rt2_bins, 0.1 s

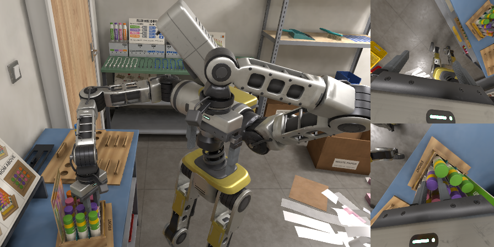R 468 -110 144, 1 0 -100, 95 31 1, 27. L 320 246 493, 0 0 -100, 0 -100 0, 110. Base. Camera 719 570 865, -60 -62 -50, -74 67 6

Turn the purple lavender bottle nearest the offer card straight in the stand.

0 128 128 130 127 129 126 203 128 128 128 128 128 128 0 128 128 128
